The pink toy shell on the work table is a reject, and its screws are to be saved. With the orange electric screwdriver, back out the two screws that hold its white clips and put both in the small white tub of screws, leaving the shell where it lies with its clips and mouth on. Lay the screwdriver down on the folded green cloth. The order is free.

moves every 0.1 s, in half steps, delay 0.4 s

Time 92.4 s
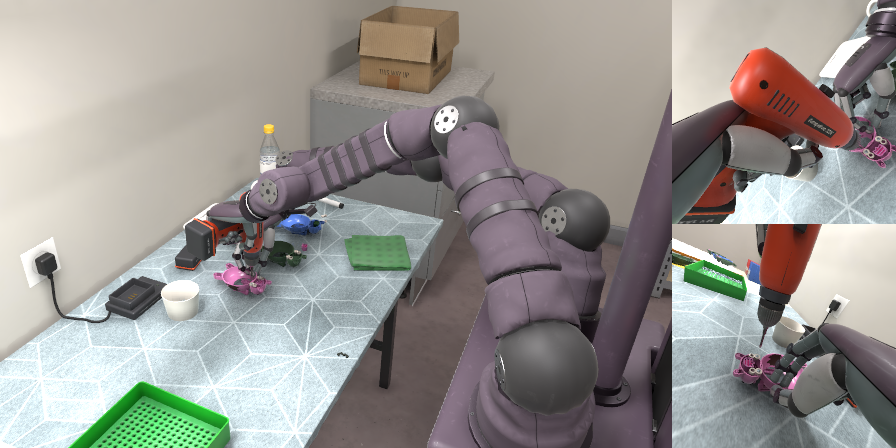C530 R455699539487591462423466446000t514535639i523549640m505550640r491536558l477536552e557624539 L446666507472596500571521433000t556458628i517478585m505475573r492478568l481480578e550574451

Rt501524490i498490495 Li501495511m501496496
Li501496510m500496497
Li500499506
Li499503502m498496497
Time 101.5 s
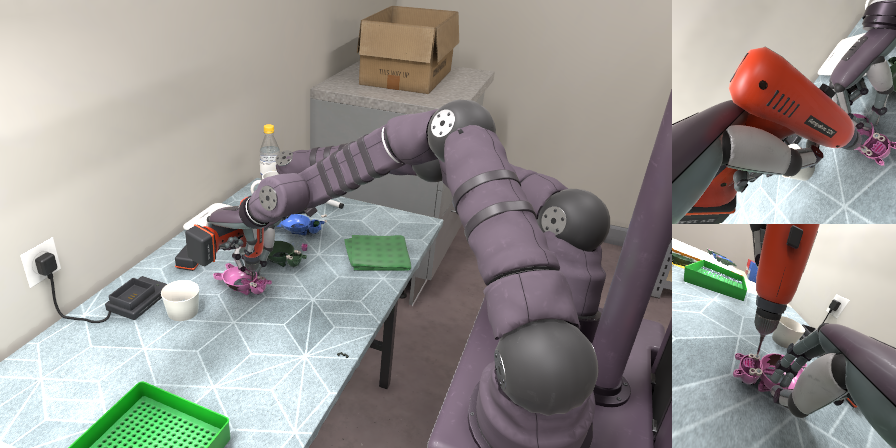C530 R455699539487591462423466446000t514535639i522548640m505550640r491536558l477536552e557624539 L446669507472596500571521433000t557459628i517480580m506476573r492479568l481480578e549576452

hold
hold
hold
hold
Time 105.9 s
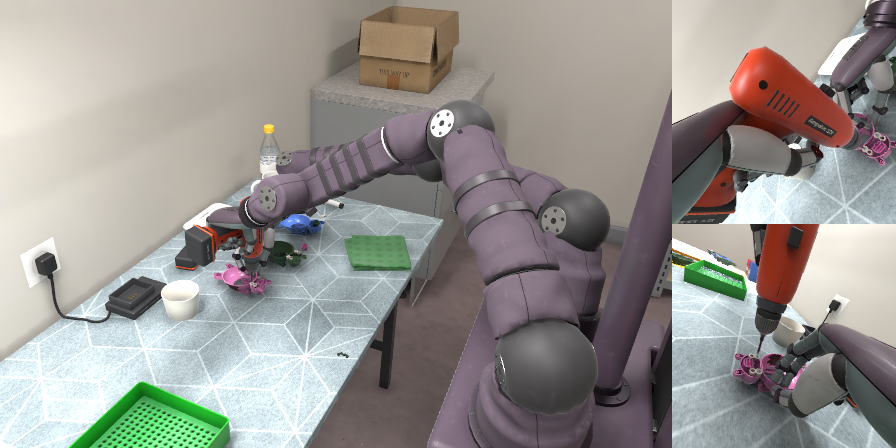C530 R455699539487591462423466446000t514535639i522548640m505550640r491536558l477536552e557624539 L446669507472596500571521433000t557459628i517480580m506476573r492479568l481480578e549576452

L502500498
L499498496
L501496496
L501492496
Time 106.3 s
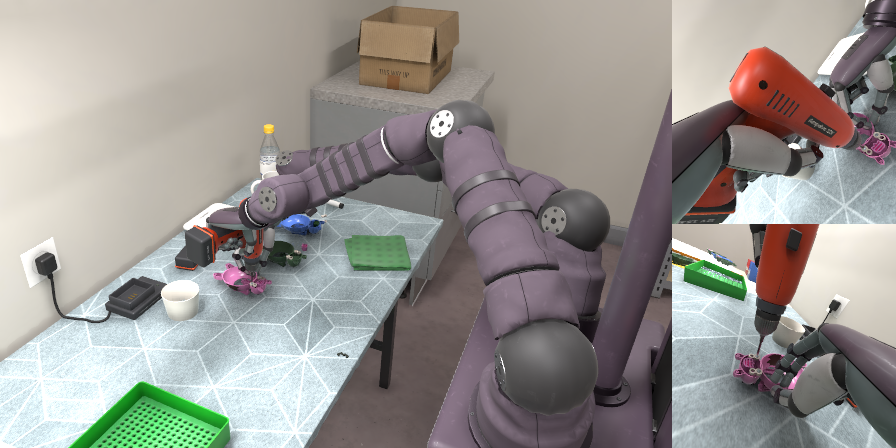C530 R455699539487591462423466446000t514535639i522548640m505550640r491536558l477536552e557624539 L446670507472596500571521433000t557459628i517480580m506476573r492479568l481480578e549577452

L502490498
Rt501525490m501487493 L502488498
hold
L502488498
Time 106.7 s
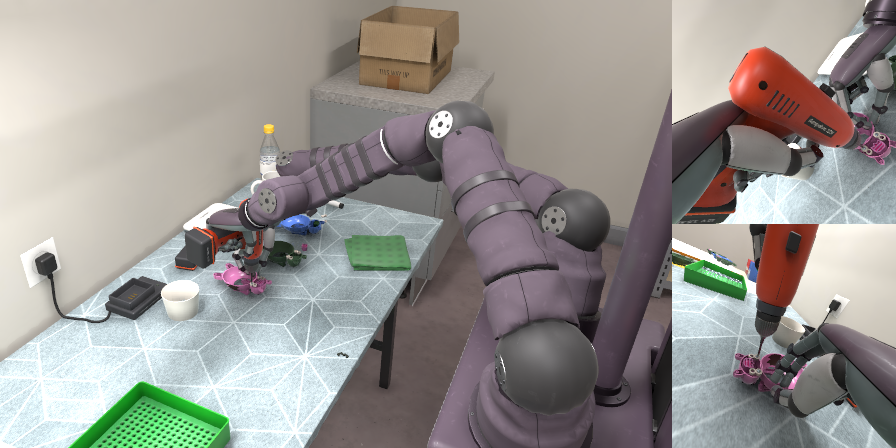C530 R455699539487591462423466446000t514535639i522548640m505550640r491536558l477536552e557624539 L446670507472596500571521433000t557458628i517480580m506476573r492479568l481480578e549577452

Rm499488494 L502488498
L502488500
L502486500
L502484500
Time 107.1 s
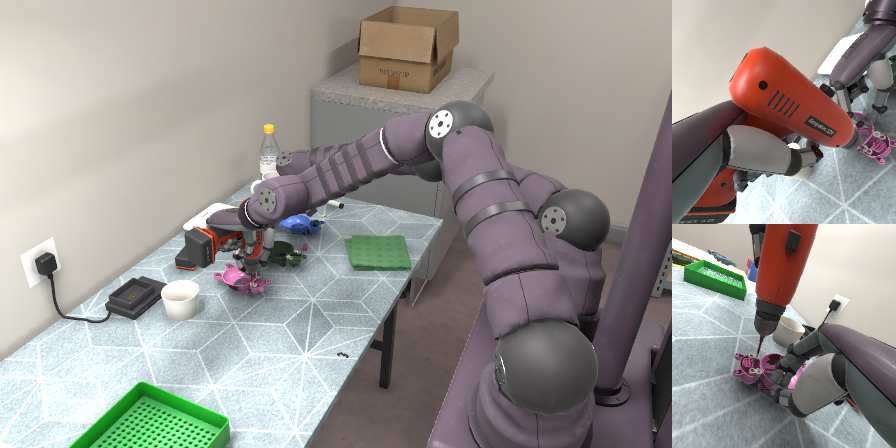C530 R455699539487591462423466446000t514535639i522548640m507550640r491536558l477536552e557624539 L446670507472596500571520433000t557458628i517480580m506476573r492479568l481480578e549576452

L502482498
L502480498
L502478498
L502478498
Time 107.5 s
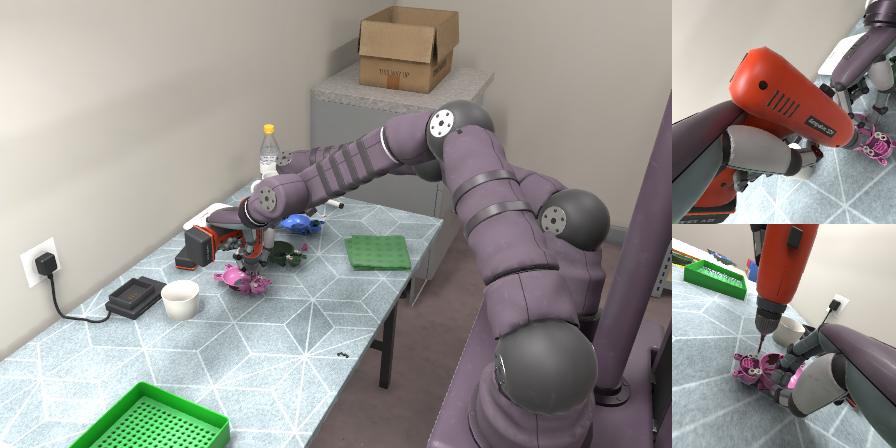C530 R455699539487591462423466446000t514535639i522548640m507550640r491536558l477536552e557624539 L446669507472596500571521433000t557458628i517480580m506476573r492479568l481480578e549576452

hold
L502486498
hold
hold
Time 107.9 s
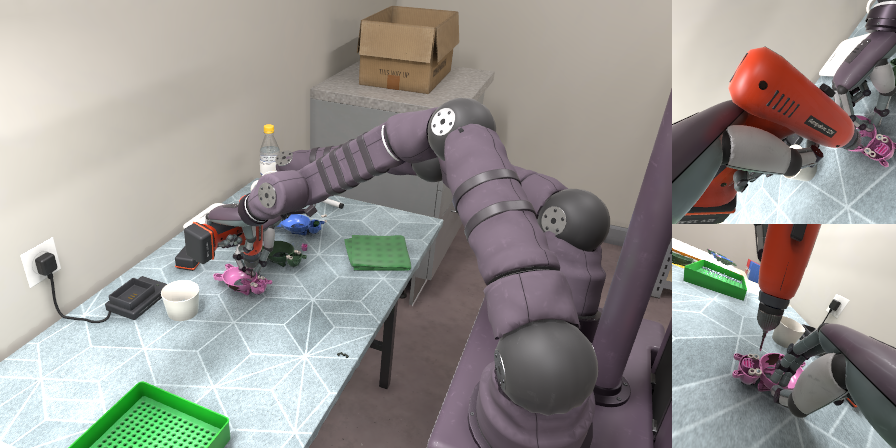C530 R455699539487591462423466446000t514535639i522548640m507550640r491536558l477536552e557624539 L446667507472596500571521433000t557458628i517480580m506476573r492479568l481480578e549575451

hold
hold
hold
hold
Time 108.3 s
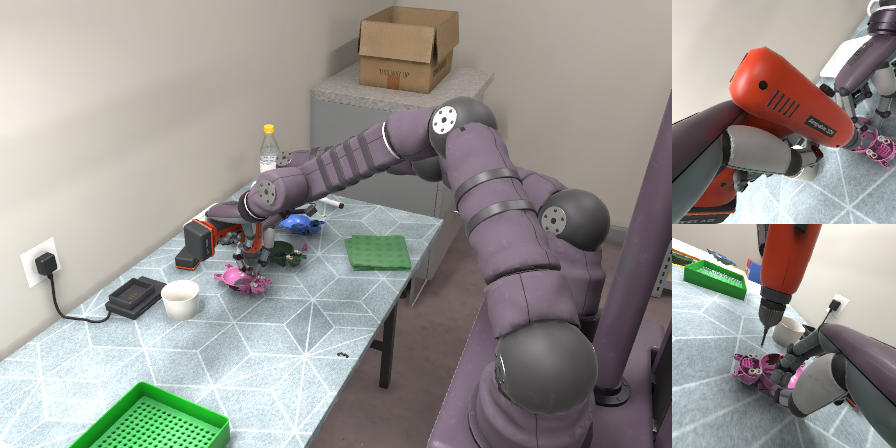C530 R455699539487591462423466446000t514535639i522548640m507550640r491536558l477536552e557624539 L446666507472596500571521433000t557458628i517480580m506476573r492479568l481480578e550575451

hold
hold
hold
hold
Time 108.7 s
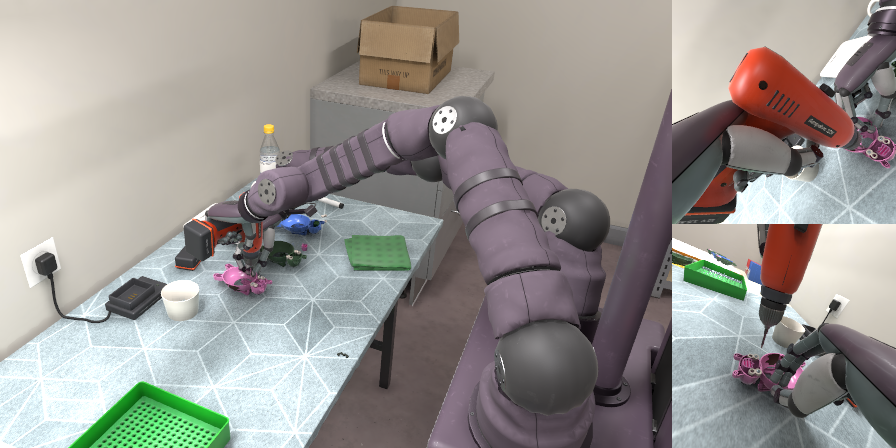C530 R455699539487591462423466446000t514535639i522548640m507550640r491536558l477536552e557624539 L446666507472596500571521433000t557458628i517480580m506476573r492479568l481480578e550575451

Rt502525490i499490496m499487493
hold
hold
hold
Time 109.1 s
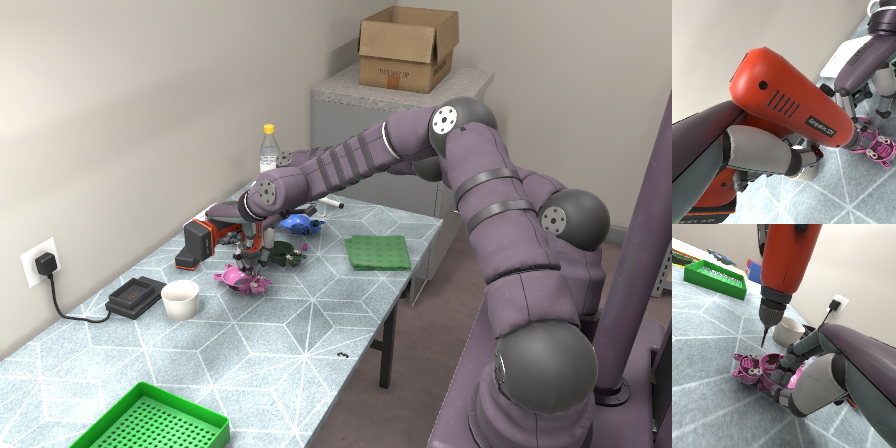C530 R455699539487591462423466446000t514535639i522548640m507550640r491536558l477536552e557624539 L446666507472596500571521433000t557458628i517480580m506476573r492479568l481480578e550575451

hold
hold
hold
hold
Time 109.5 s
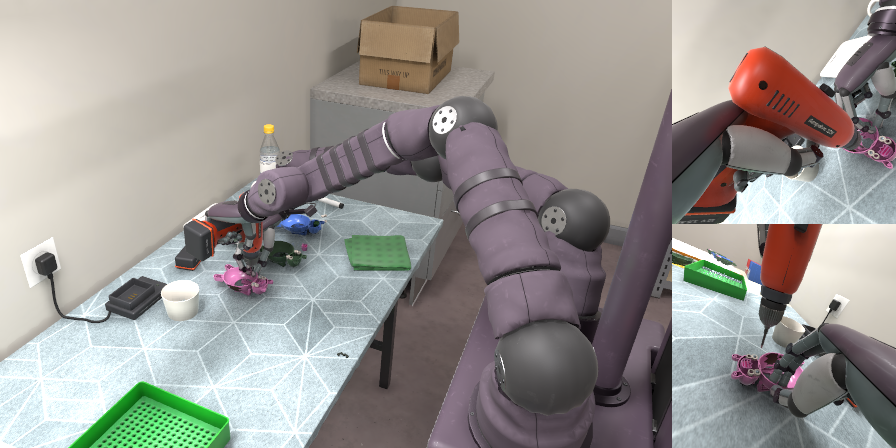C530 R455699539487591462423466446000t514535639i524548640m507550640r491536558l477536552e557624539 L446666507472596500571521433000t557458628i517480580m506476573r492479568l481480578e550575451

hold
hold
hold
hold
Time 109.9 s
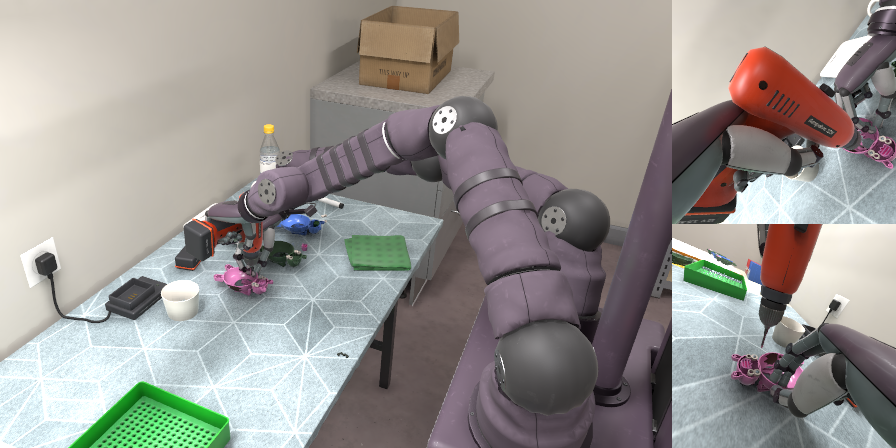C530 R455699539487591462423466446000t515535639i524548640m507550640r491536558l477536552e557624539 L446666507472596500571521433000t557458628i517480580m506476573r492479568l481480578e550575451

Rt503525490
hold
hold
hold
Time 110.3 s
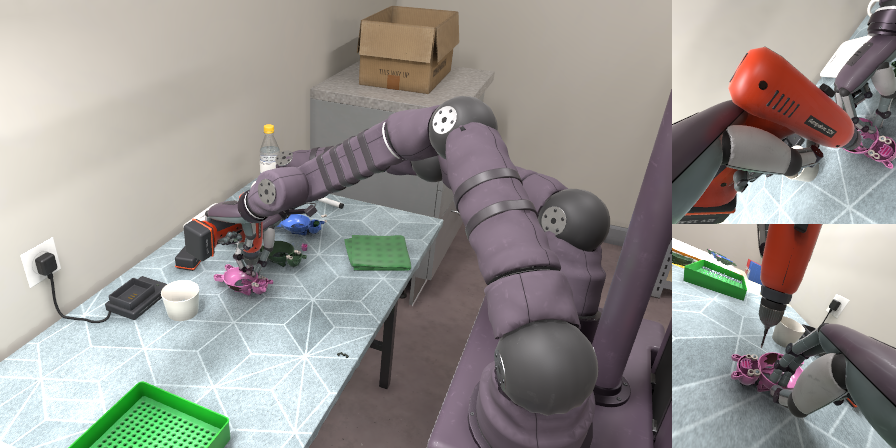C530 R455699539487591462423466446000t515535639i524548640m507550640r491536558l477536552e557624539 L446666507472596500571521433000t557458628i517480580m506476573r492479568l481480578e550575451

hold
hold
hold
hold
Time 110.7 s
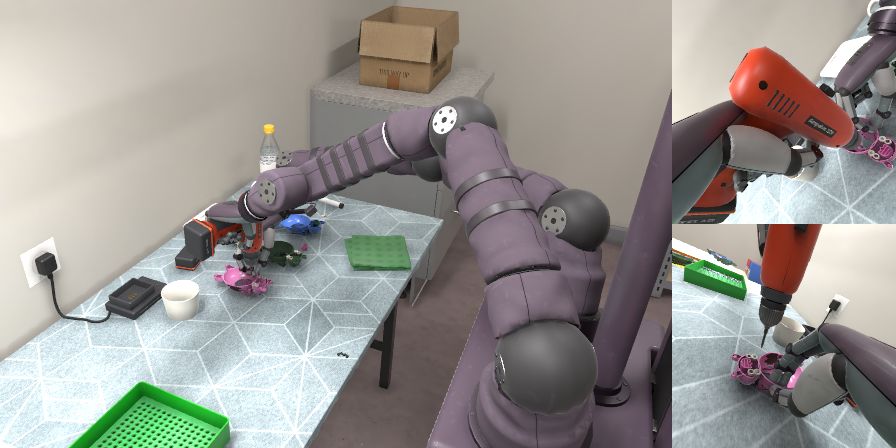C530 R455699539487591462423466446000t515535639i524548640m507550640r491536558l477536552e557624539 L446666507472596500571521433000t557458628i517480580m506476573r492479568l481480578e550575451

hold
hold
hold
hold
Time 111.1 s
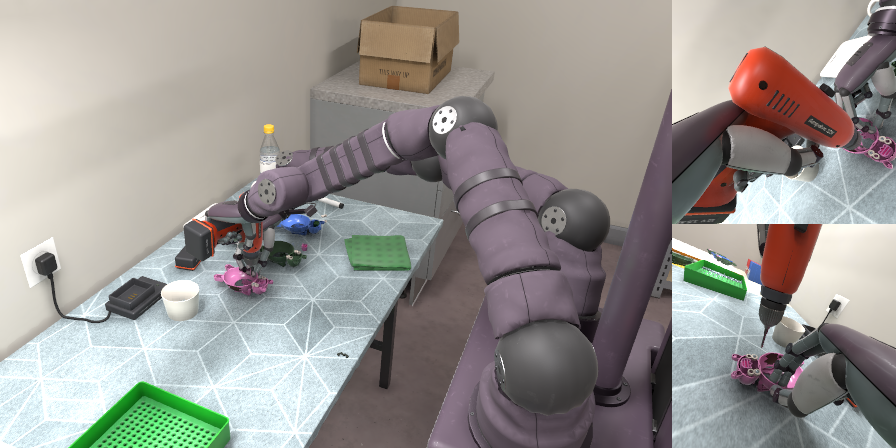C530 R455699539487591462423466446000t515535639i524548640m507550640r491536558l477536552e557624539 L446666507472596500571521433000t557458628i517480580m506476573r492479568l481480578e550575451

hold
hold
Lt515491490i500501506m500496497r500497496
Li500498510
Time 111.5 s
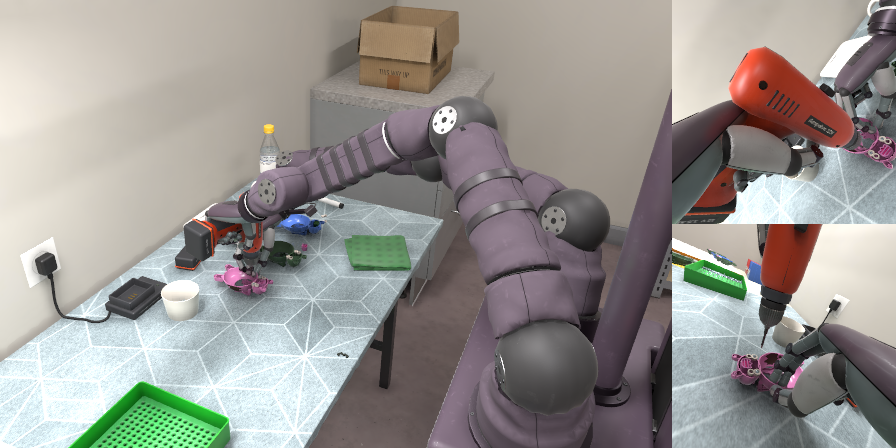C530 R455699539487591462423466446000t515535639i524548640m507550640r491536558l477536552e557624539 L446666507472596500571521433000t557458628i517480580m506476573r492479568l481480578e550575451

Li501496512
Li501495512m499496497
Lm498496497r499497496
Li499502504
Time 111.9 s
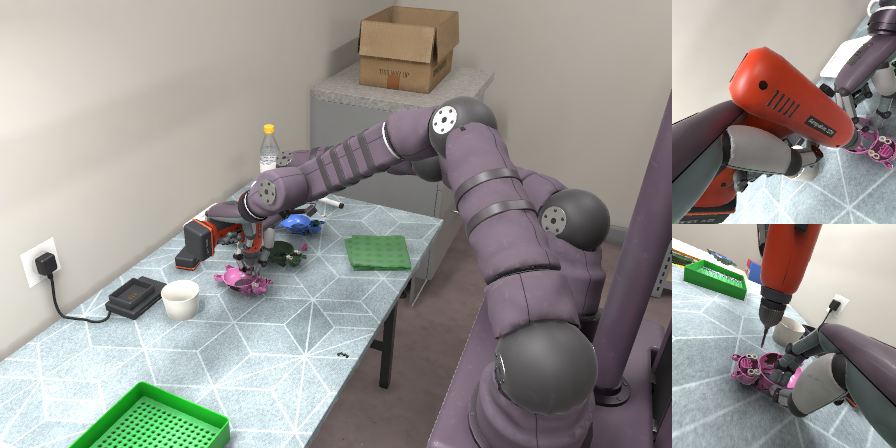C530 R455699539487591462423466446000t515535639i524548640m507550640r491536558l477536552e557624539 L446666507472596500571521433000t557458628i517481581m506476573r492479568l481480578e550575451

Lt515492490i499506500m498496497r498497497
hold
Rt504526489
Li499503503m501496497r500496497
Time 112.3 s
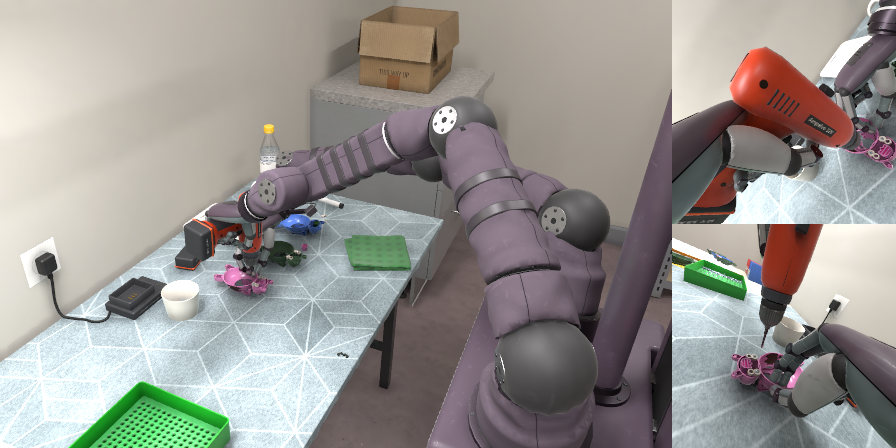C530 R455699539487591462423466446000t515535639i524548640m507550640r491536558l477536552e557624539 L446666507472596500571521433000t557458628i518476597m506475573r493479568l481480578e550575451

Li499504502
Li499504501m502496497
Li499503501m500496497
Li500502501
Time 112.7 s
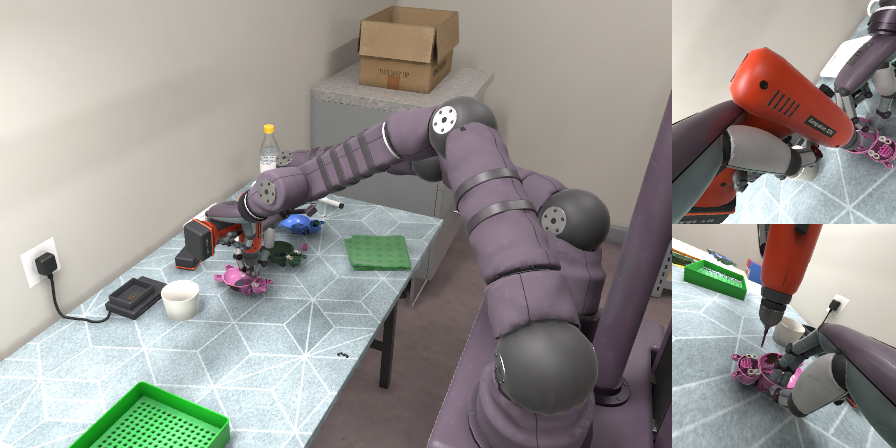C530 R455699539487591462423466446000t515535639i524548640m507550640r491536558l477536552e557624539 L446666507472596500571521433000t557458628i518481599m505475573r492479568l481480578e550575451

Li500500499m498496497
R502500498
hold
hold
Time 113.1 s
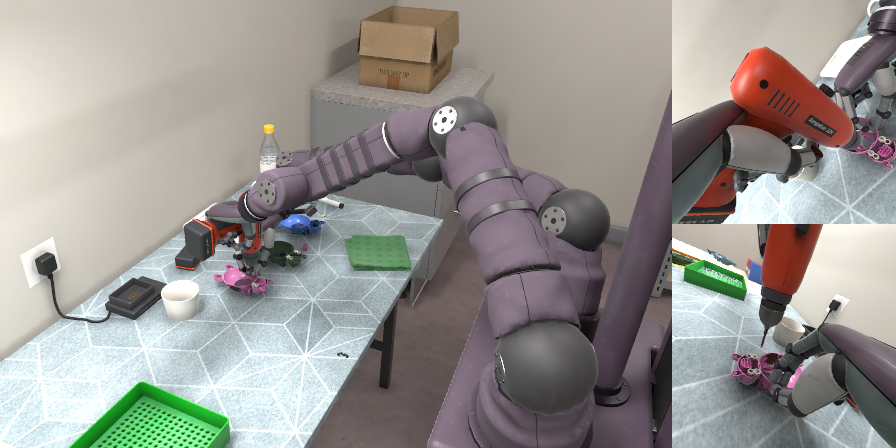C530 R455699539487591462423466446000t516535639i524548640m507550640r491536558l477536552e557624539 L446666507472596500571521433000t557458628i517484603m507475573r493479568l481480578e550575451

R501500496
hold
hold
hold
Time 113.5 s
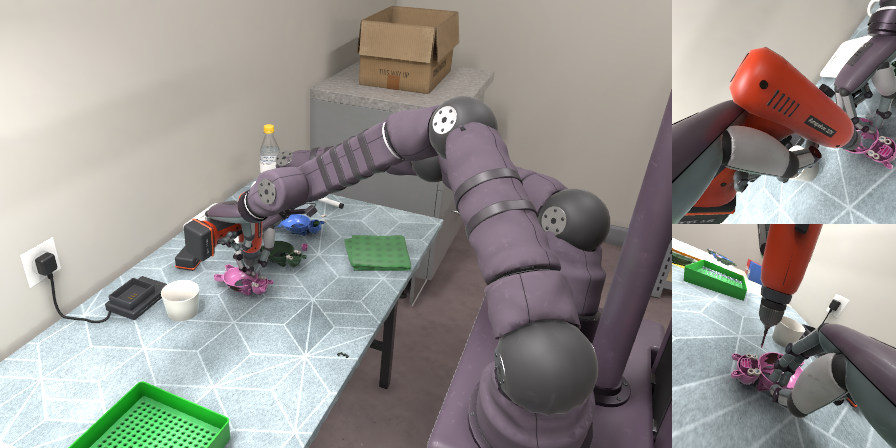C530 R455699539487591462423466446000t516535639i524548640m507550640r491536558l477536552e557624539 L446666507472596500571521433000t557458629i517483603m506475573r493479568l481480578e550575451

R502502498
hold
R502504498
hold
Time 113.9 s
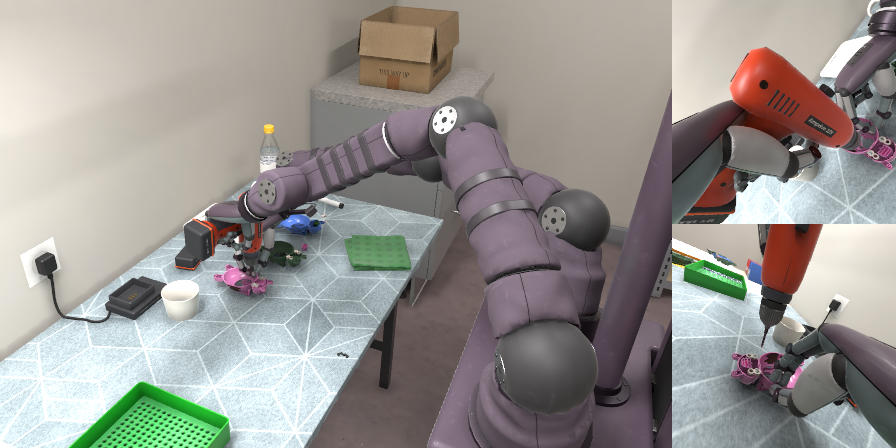C530 R455699538487591462423466446000t516535639i524548640m507550640r491536558l477536552e557624539 L446666507472596500571521433000t557458629i517483603m506475573r493479568l481480578e550575451

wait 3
L504500497
R502506498 L506506497
L510512497
L510514497
hold
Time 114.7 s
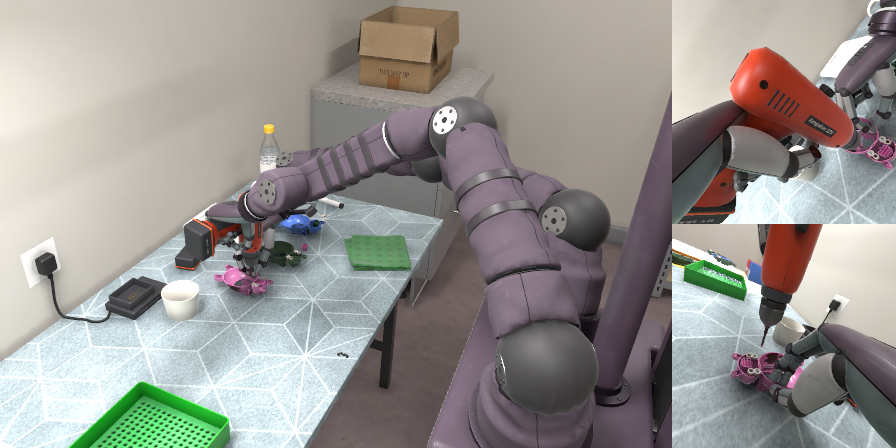C530 R455699539487591461423466446000t516535639i524548640m508550640r491536558l477536552e557624539 L446666507472596500571521433000t557458629i517483603m506475573r493479568l481480578e549575451

hold
hold
hold
Li501496499
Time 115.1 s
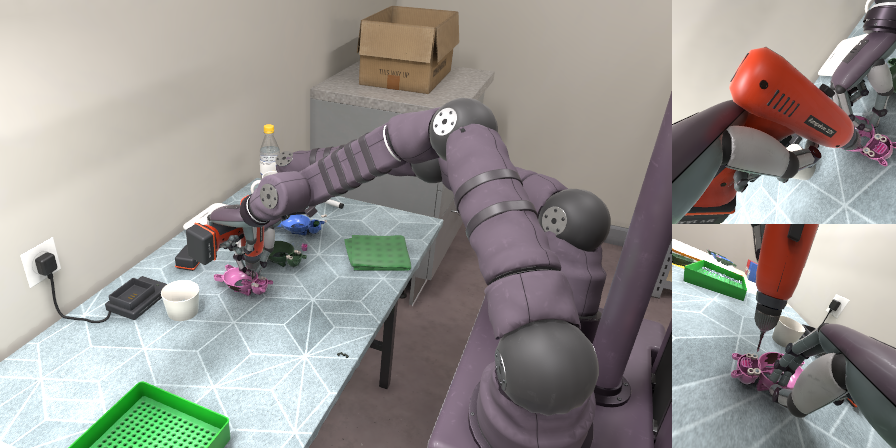C530 R455699539487591461423466446000t516535639i524548640m508550640r491536558l477536552e557624539 L447668507472596500571520433000t557458629i517483603m506475573r493479568l481480578e550576451

Rt503525490m498486492 Li500499496r498497496
hold
Li500501498
Li500499499
hold
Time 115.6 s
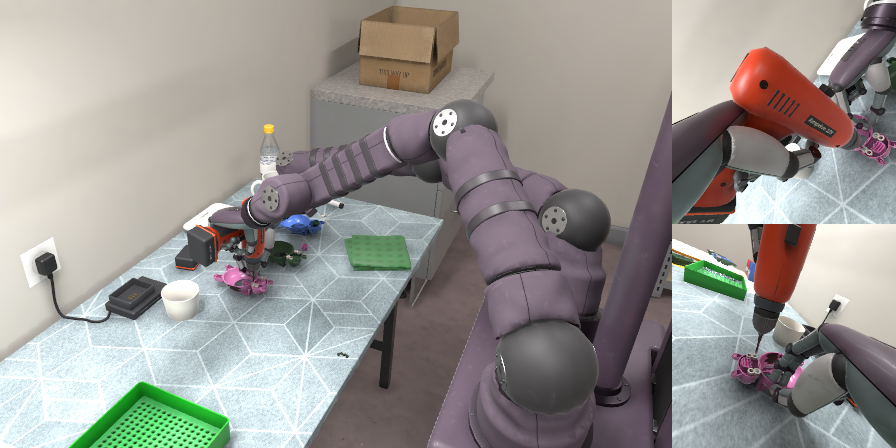C530 R455699539487591461423466446000t516535639i524548640m508550640r491536558l477536552e557625539 L447669507472596500571521433000t557458629i517481602m506475573r493479568l481480578e550576452

Lt516491489i500499499m499496497
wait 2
Lt514491491i500501494m500496497r500496497
Lt515492490i500502492
Li500502494r501496497
Li500501498r500496497
Lm499496496
Lt515491490r498497497
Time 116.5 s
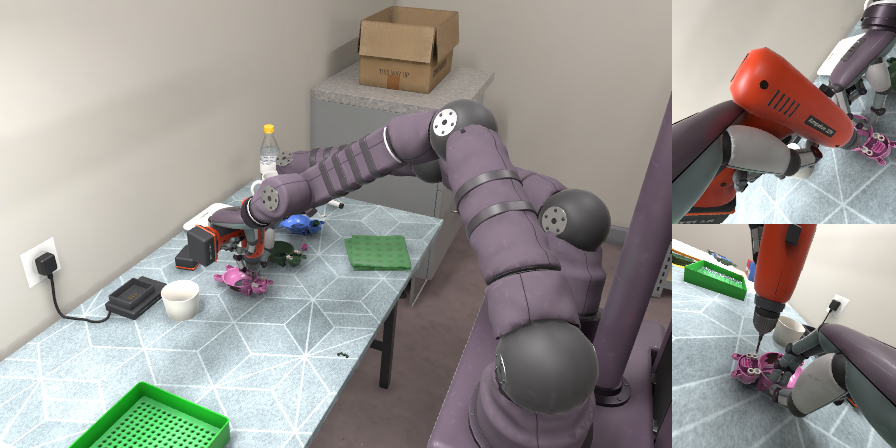C530 R455699539487591461423466446000t516535639i524548640m508550640r491536558l477536552e557625539 L447669507472596500571521433000t557458628i517480598m506475573r492479568l481480578e550576452

Lm498496496r497497497
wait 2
Li500500494m501496497r500496496
Lr501496496
Lt514491490r502496496
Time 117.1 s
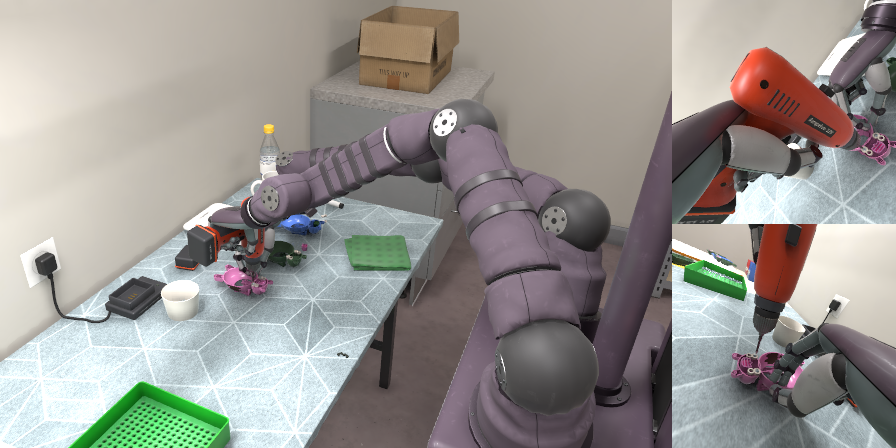C530 R455699539487591461423466446000t516535639i524548640m508550640r491536558l477536552e557625539 L447669507472596500571521433000t557458628i518480594m506475573r492479568l481480578e550576452

Lt514491490
Li500501499m499496497r499496497
Lm498496497r497497497
Lm497496497r496497497
hold
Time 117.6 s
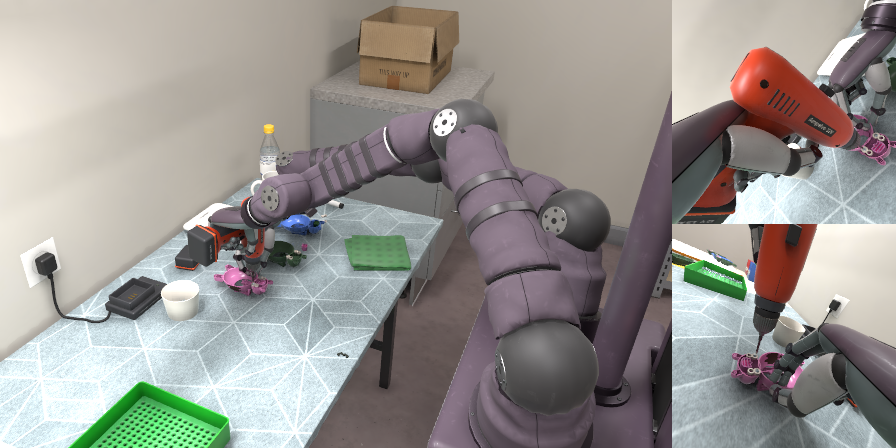C530 R455699539487591461423466446000t516535639i524548640m508550640r491536558l477536552e557625539 L447669507472596500571521433000t557458628i518480590m507475573r493479568l482480577e550576452

hold
Li500500494m501496497r501496497
Lm502496496r502496496
Lr502496496
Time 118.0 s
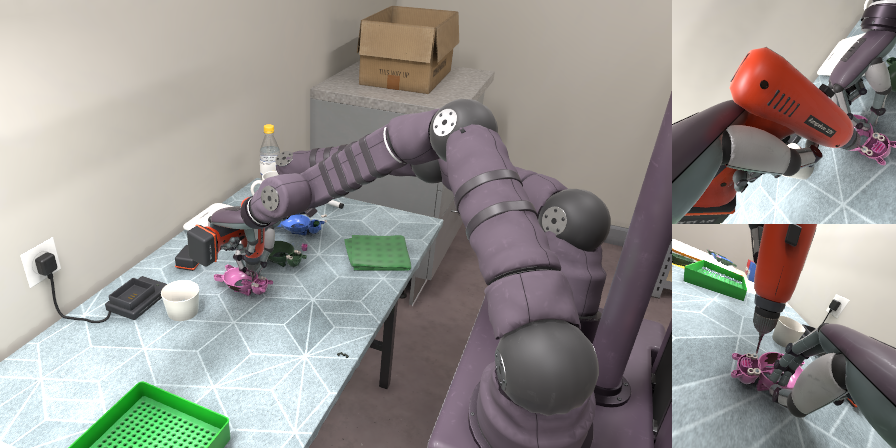C530 R455699539487591461423466446000t516535639i524548640m508550640r491536558l477536552e557625539 L447669507472596500571521433000t557458628i518480591m505475573r492479568l481480578e550576452

hold
Li499501498r499496497
Lm498496497r498497497
hold
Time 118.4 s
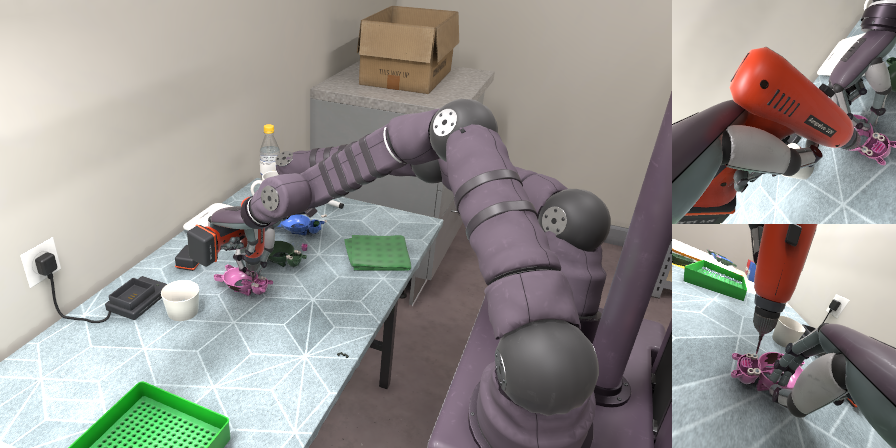C530 R455699539487591461423466446000t516535639i524548640m508550640r491536558l477536552e557625539 L447669507472596500571521433000t557458628i518479587m507475573r493479568l481480577e550576452

hold
hold
hold
hold
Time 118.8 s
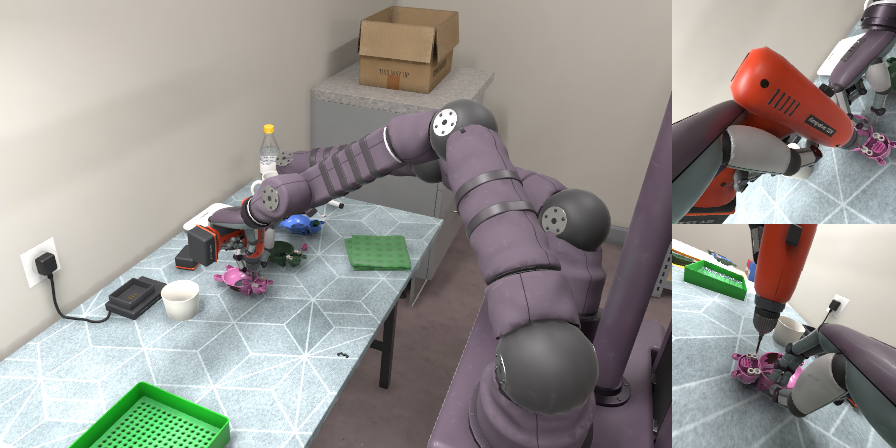C530 R455699539487591461423466446000t516535639i524548640m508550640r491536558l477536552e557625539 L447669507472596500571521433000t557458628i517479587m506475573r493479568l482480577e550576452

hold
hold
hold
hold
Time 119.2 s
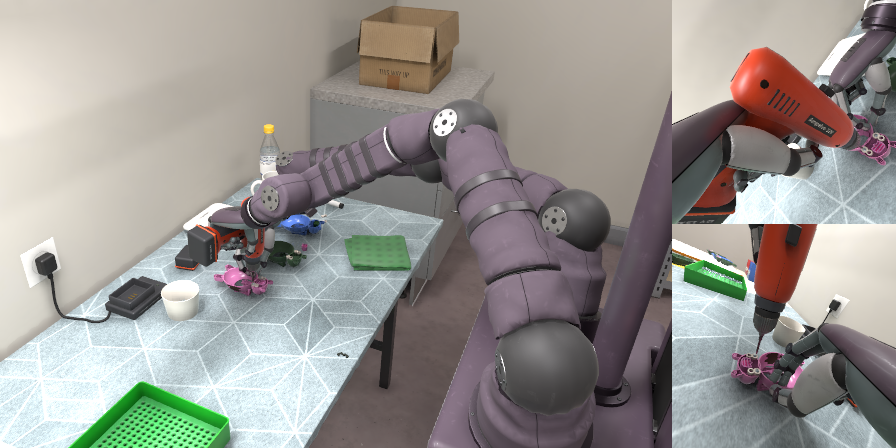C530 R455699539487591461423466446000t516535639i524548640m508550640r491536558l477536552e557625539 L447669507472596500571521433000t557458628i517479587m506475573r493479568l482480577e550576452

hold
hold
hold
hold
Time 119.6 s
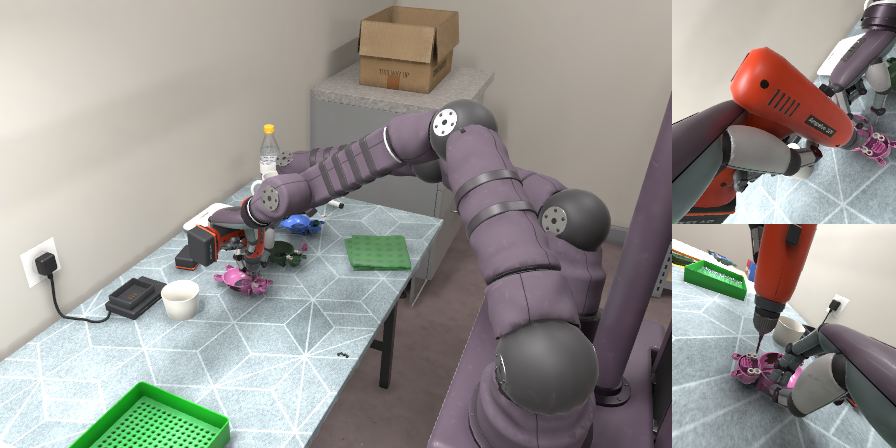C530 R455699539487591461423466446000t516535639i524548640m508550640r491536558l477536552e557625539 L447669507472596500571521433000t557458628i517479587m506475573r493479568l482480577e550576452

hold
hold
hold
hold
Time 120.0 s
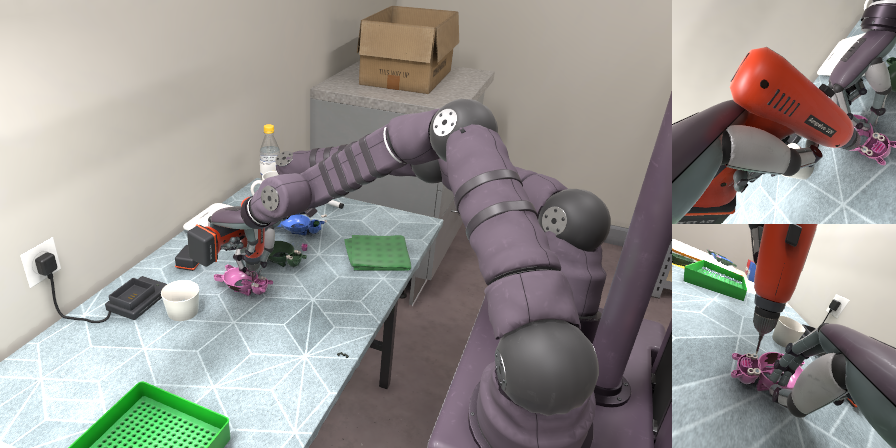C530 R455699539487591461423466446000t516535639i524548640m508550640r491536558l477536552e557625539 L447669507472596500571521433000t557458628i517479587m506475573r493479568l482480577e550576452

hold
hold
hold
hold
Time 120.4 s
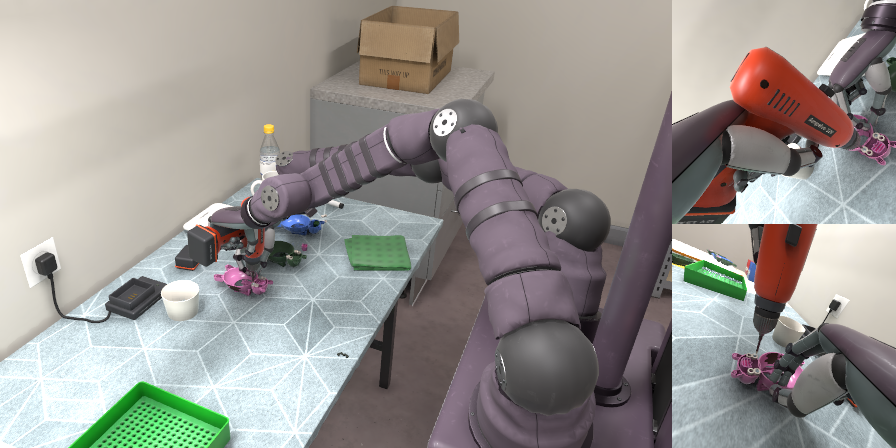C530 R455699539487591461423466446000t516535639i524548640m508550640r491536558l477536552e557625539 L447669507472596500571521433000t557458628i517479587m506475573r493479568l482480577e550576452

hold
hold
L502494498
L504494497
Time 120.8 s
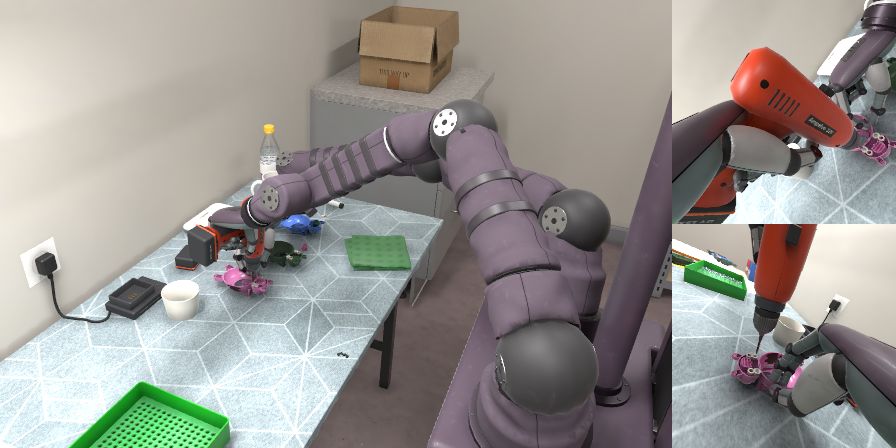C530 R455699539487591461423466446000t516535639i524548640m508550640r491536558l477536552e557625539 L447669507472596500571521433000t557458628i517479587m506475573r493479568l482480577e550576452

hold
hold
hold
hold
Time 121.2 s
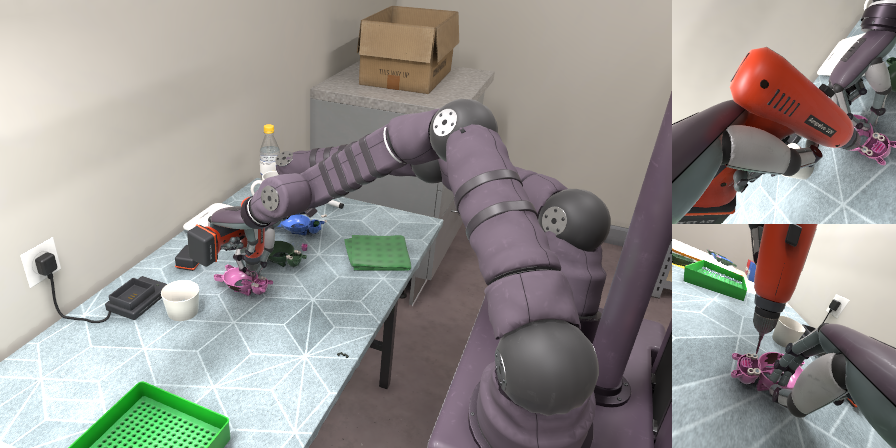C530 R455699539487591461423466446000t516535639i524548640m508550640r491536558l477536552e557625539 L447669507472596500571521433000t557458628i517479587m506475573r493479568l482480577e550576452

hold
hold
hold
hold
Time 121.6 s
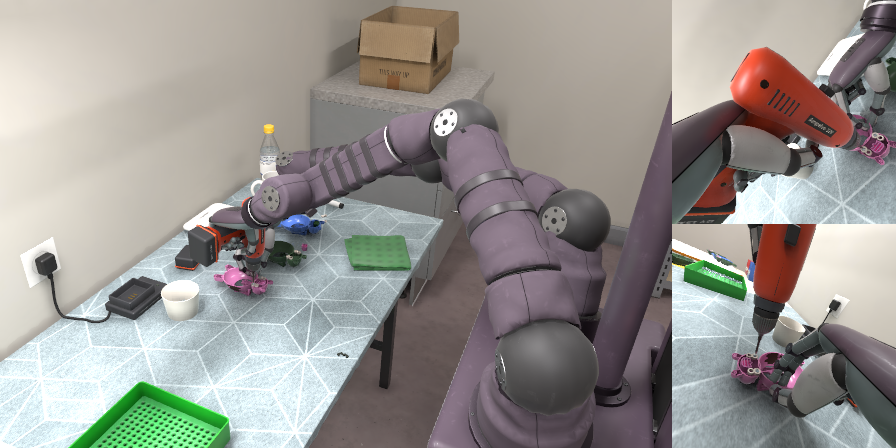C530 R455699539487591461423466446000t516535639i524548640m508550640r491536558l477536552e557625539 L447669507472596500571521433000t557458628i517479587m506475573r493479568l482480577e550576452

hold
hold
hold
hold
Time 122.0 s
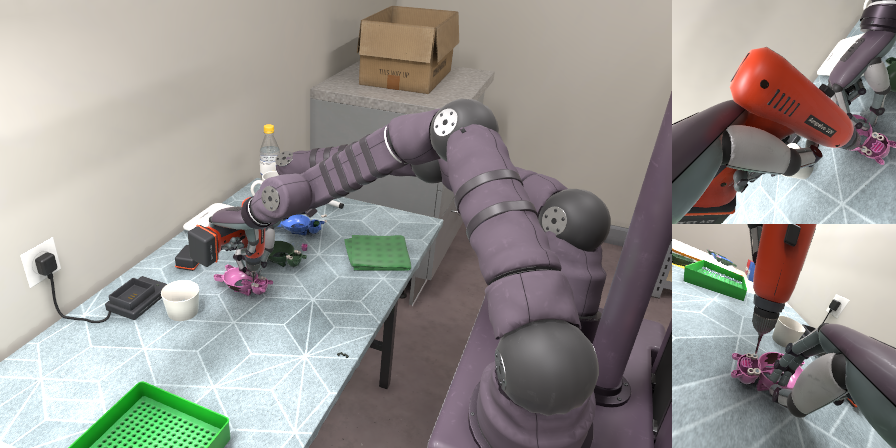C530 R455699539487591461423466446000t516535639i524548640m508550640r491536558l477536552e557625539 L447669507472596500571521433000t557458628i517479587m506475573r493479568l482480577e550576452

hold
hold
hold
hold
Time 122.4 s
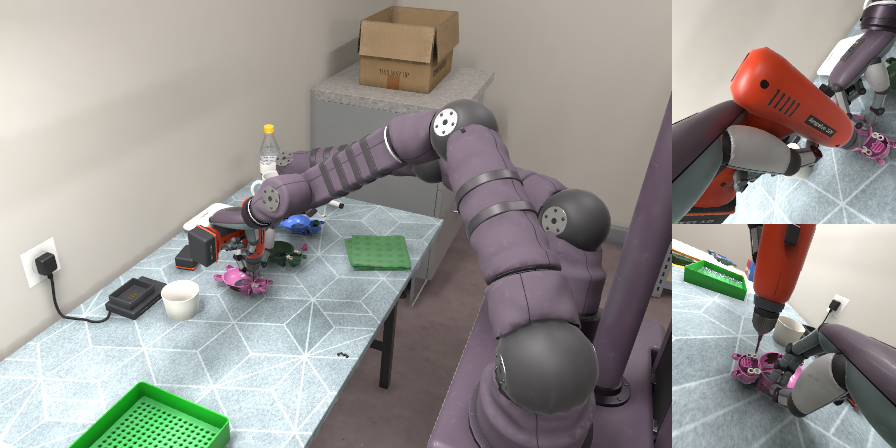C530 R455699539487591461423466446000t516535639i524548640m508550640r491536558l477536552e557625539 L447669507472596500571521433000t557458628i517479587m506475573r493479568l482480577e550576452

L502496498
L501498496
L501500496
L501500496
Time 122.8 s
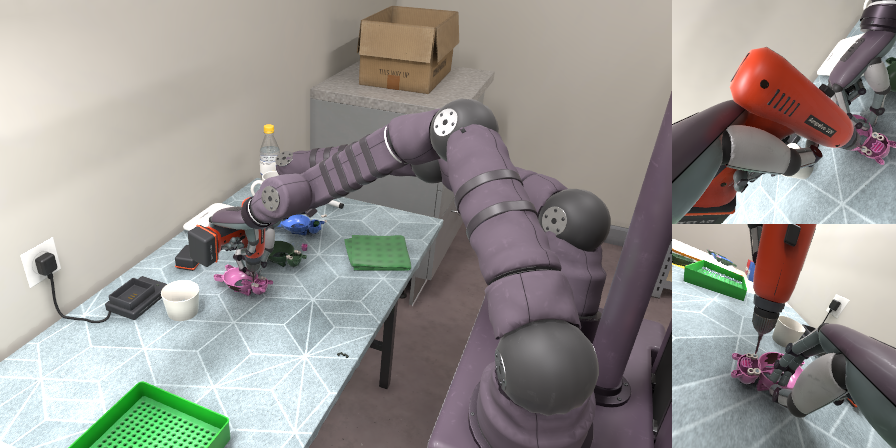C530 R455699539487591461423466446000t516535639i524548640m508550640r491536558l477536552e557625539 L447669507472596500571521433000t557458628i517479587m506475573r493479568l482480577e550576452

L501500496
hold
L501496496
L502492498
